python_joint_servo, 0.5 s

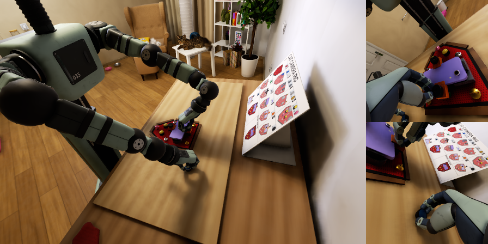R joints 100 21 30 82 2 0 -62, 579 -130 31, 0 1 -100, 77 64 0, 17, tips 12 23 104, 20 53 105, 5 54 105, -8 36 47. L joints 81 -8 23 19 -23 -91 -116, 529 29 70, 0 0 -100, 86 52 0, 1, tips 9 -35 103, 20 -49 105, 5 -49 105, -8 -34 56. Torso joints 775. Base. Camera 743 -467 590, -32 68 -66, 94 33 -11
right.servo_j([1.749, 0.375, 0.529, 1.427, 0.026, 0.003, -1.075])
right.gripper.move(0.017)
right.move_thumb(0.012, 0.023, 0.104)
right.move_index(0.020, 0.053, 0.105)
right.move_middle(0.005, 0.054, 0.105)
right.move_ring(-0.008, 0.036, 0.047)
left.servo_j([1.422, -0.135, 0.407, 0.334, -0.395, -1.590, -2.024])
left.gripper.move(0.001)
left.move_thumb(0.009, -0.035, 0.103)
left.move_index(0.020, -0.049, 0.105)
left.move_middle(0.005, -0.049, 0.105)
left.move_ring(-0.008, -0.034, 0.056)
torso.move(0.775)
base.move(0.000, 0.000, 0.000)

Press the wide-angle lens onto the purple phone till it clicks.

right.servo_j([1.748, 0.368, 0.531, 1.420, 0.031, 0.000, -1.071])
right.gripper.move(0.003)
right.move_thumb(0.014, 0.047, 0.095)
right.move_index(0.018, 0.040, 0.100)
right.move_middle(0.005, 0.043, 0.100)
left.servo_j([1.385, -0.197, 0.409, 0.196, -0.003, -1.655, -2.359])
left.gripper.move(0.033)
left.move_thumb(0.026, -0.005, 0.105)
left.move_index(0.019, -0.052, 0.104)
left.move_middle(0.005, -0.056, 0.105)
left.move_ring(-0.008, -0.034, 0.055)
